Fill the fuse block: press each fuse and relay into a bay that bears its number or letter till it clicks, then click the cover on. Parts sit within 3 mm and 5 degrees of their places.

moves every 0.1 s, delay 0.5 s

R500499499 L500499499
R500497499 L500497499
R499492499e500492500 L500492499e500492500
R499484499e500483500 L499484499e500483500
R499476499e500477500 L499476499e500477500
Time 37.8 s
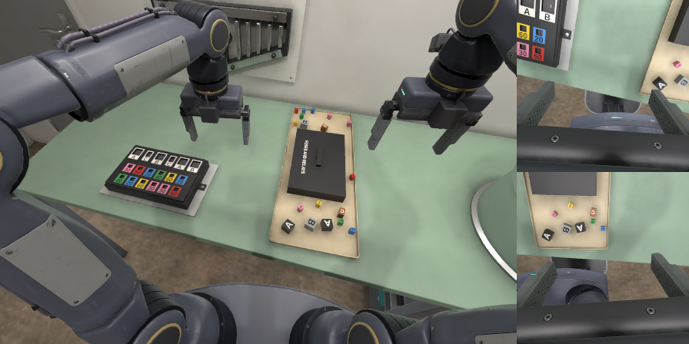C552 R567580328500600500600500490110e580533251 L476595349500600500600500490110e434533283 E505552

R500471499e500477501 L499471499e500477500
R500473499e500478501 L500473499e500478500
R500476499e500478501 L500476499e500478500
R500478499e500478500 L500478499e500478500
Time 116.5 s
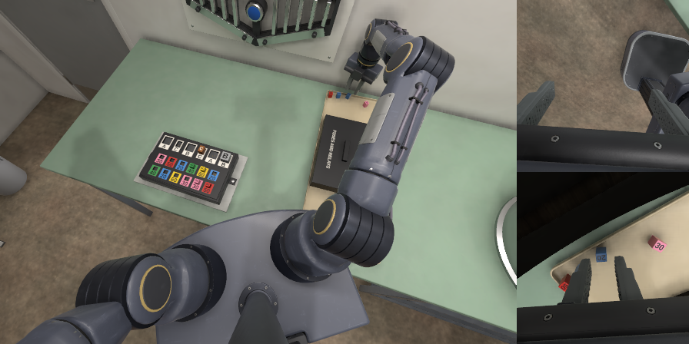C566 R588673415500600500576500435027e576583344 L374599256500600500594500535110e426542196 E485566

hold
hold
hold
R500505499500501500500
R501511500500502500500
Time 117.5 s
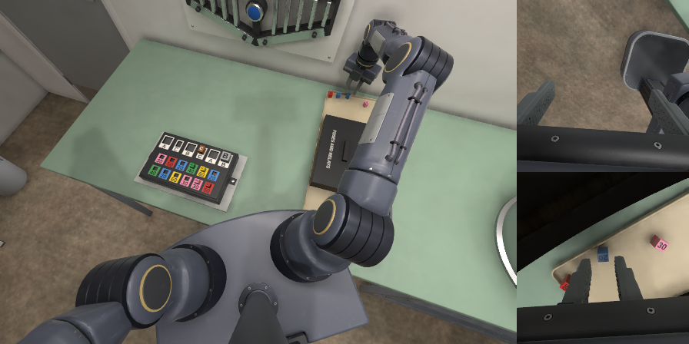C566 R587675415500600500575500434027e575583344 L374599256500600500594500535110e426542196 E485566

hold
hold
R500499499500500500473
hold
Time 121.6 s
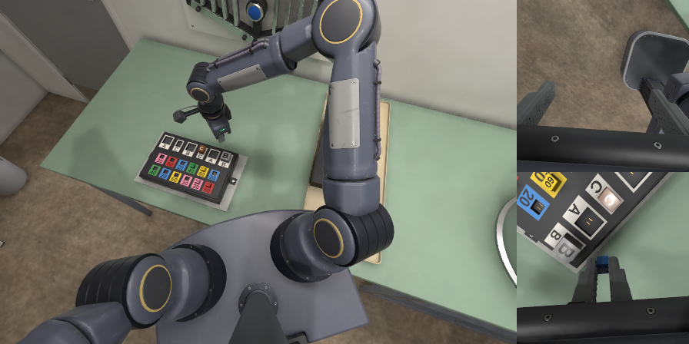C566 R465660351501600500446501584013e531562341 L374599256500600500594500535110e426542197 E485566

R492515495501493501500
R500510499
R502504499500500500500
R501500499
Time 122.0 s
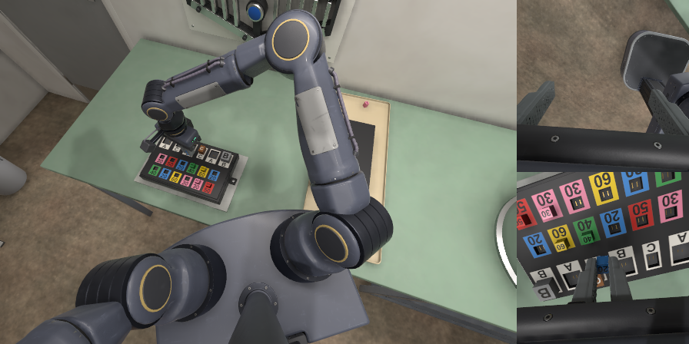C566 R442662339500600499411501545013e513571341 L374599256500600500594500535110e426542197 E485566

hold
hold
hold
hold
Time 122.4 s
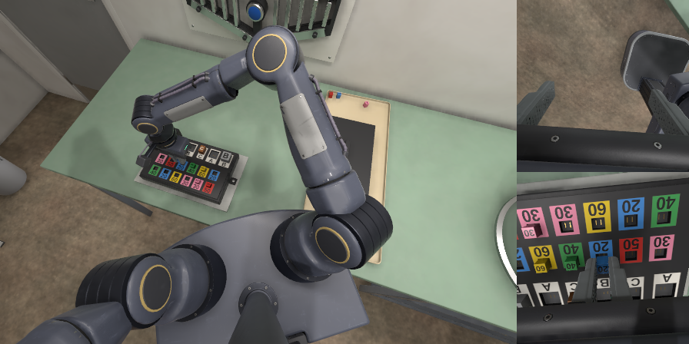C566 R436668336500600500405500532013e507576341 L374599256500600500594500535110e426542196 E485566

R503499500
hold
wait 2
R501501499
R501503499
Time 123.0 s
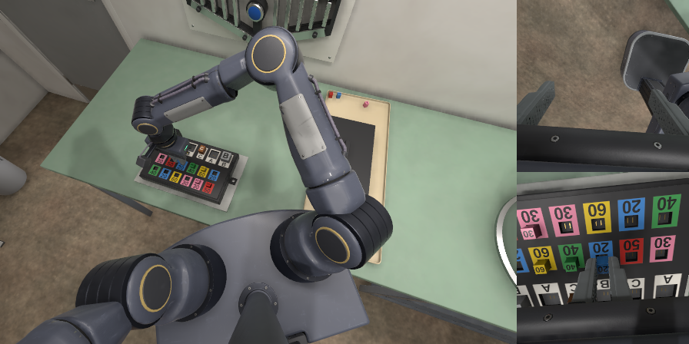C566 R436668336500600500405500532013e507576341 L374599256500600500594500535110e426542197 E485566

R501504500
R501505500
R501508499
R501511499
R501515499
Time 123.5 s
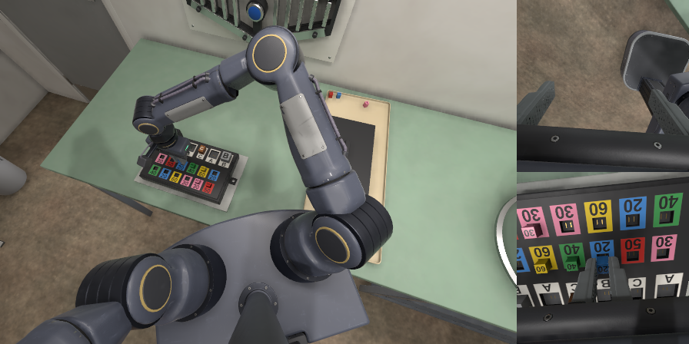C566 R436668336500600500405500532013e507576341 L374599256500600500594500535110e426542197 E485566

R501518499
R501515499
R501514499
R501507499
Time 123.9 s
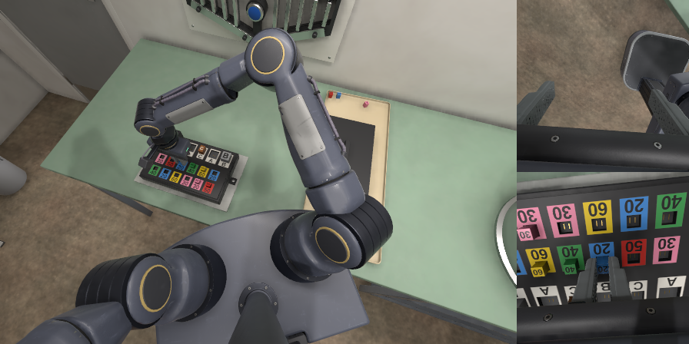C566 R436670336500600500405500532013e506577341 L374599256500600500594500535110e426542197 E485566

R501500499
R501498499
hold
hold
